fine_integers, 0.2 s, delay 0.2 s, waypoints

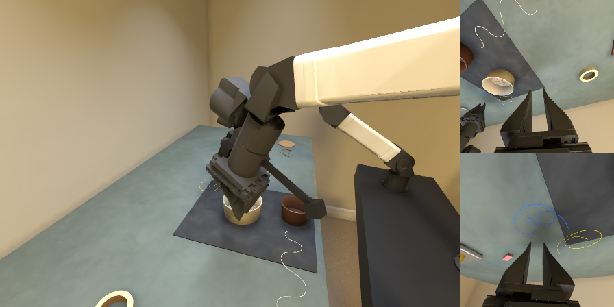R 596 -192 854, 38 -14 -92, 36 93 1, 23. L 413 184 982, 39 -9 -92, 22 98 -1, 22. Camera 292 489 1260, 40 -81 -42, -90 -44 1
59594,-19243,85359,4996,26885,-938,2256,41289,18420,98157,2996,27185,-723,2209

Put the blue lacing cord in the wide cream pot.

59654,-19423,83344,4993,26869,-927,2256,41313,18406,98176,3006,27178,-724,2209
